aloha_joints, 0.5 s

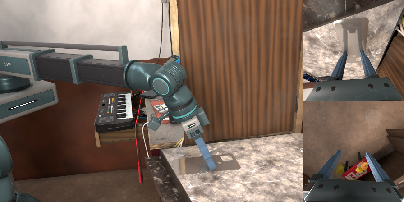R joints 0 149 193 0 -90 0, 792 -170 -6, 0 0 -100, 0 100 0, 80. L joints 5 168 164 -15 -73 42, 844 302 11, 27 27 -93, -71 71 0, 39. Torso joints 503. Camera 1184 -248 413, -65 68 -34, 74 67 -8
[0.093, 0.168, 0.164, -0.255, -1.273, 0.732, 0.49, 0.000, 0.149, 0.193, 0.000, -1.571, 0.000, 1.00, 0.503]

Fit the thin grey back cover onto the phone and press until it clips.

[0.024, 0.149, 0.146, -0.266, -1.295, 0.802, 0.49, 0.000, 0.149, 0.193, 0.000, -1.572, 0.000, 1.00, 0.502]
